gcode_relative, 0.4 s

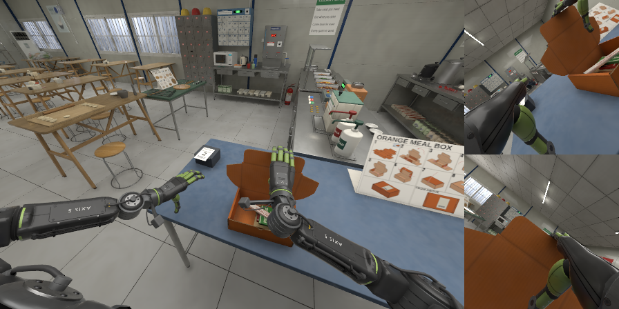R 552 3 229, 78 8 -62, 62 7 79, 96, tips 15 -36 106, 21 130 107, 4 130 108, -13 131 104, -31 125 83. L 445 304 112, 46 -22 -86, -78 35 -51, 96, tips 15 36 106, 21 -130 107, 4 -131 108, -13 -131 104, -30 -123 85. Base. Camera 105 28 627, 76 23 -61, 29 -96 0

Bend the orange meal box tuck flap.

T1 G91 G1 X-31.0 Y-1.3 Z-11.5
T2 G91 G1 X-0.4 Y0.1 Z0.2
